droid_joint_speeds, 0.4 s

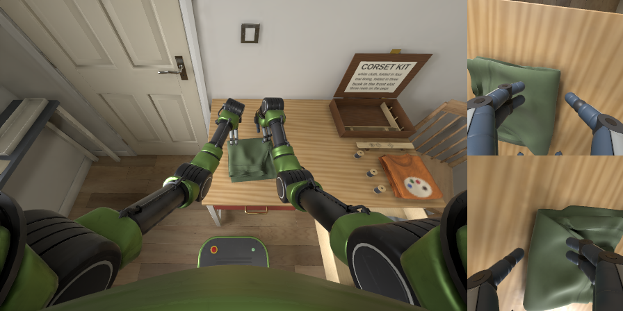R joints -6 30 68 7 -70 164, 670 -153 870, -18 -7 -98, -91 -35 20, 64, tips 0 -41 145, 12 40 146, -12 40 146. L joints -22 35 60 -14 -70 -151, 654 1 870, -20 -2 -98, 98 9 -20, 62, tips 0 40 145, 12 -39 146, -12 -39 146. Torso joints 658. Base. Head 0 60. Camera 103 -1 1647, 50 0 -87, 0 -100 0

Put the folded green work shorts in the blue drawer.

[0.00, 0.01, -0.13, 0.01, 0.12, -0.02, 0.48, 0.000, 0.000, 0.000, 0.000, 0.000, 0.000, 0.000, 0.000, 0.000, 0.00, 0.01, -0.13, -0.01, 0.12, 0.03, 0.51, 0.000, 0.000, 0.000, 0.000, 0.000, 0.000, 0.000, 0.000, 0.000, 0.000, 0.000, 0.000, 0.000, 0.00, 0.00]
